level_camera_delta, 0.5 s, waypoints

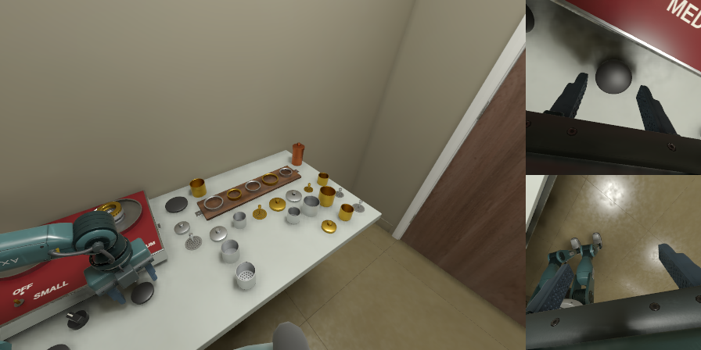R 433 183 197, 0 100 0, 99 0 -11, 110. L -304 521 239, 0 100 0, 69 0 72, 64. Base. Camera 567, 0 60 80, 100 0 0

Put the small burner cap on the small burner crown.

R500500500 L500527500500500501500 B500500500
